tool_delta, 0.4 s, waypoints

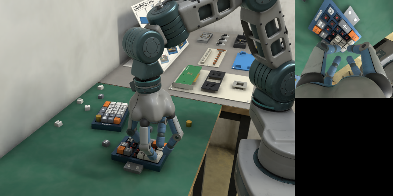R 28 470 644, 13 99 -5, 92 -14 -36, 32, tips 0 -26 157, 26 0 157, 0 25 157, -25 0 157. Base. Camera 530, 1 46 89, 100 -1 0

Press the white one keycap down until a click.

R500499508498500500501t500499500i501500500m500501500r499500500 B500500500
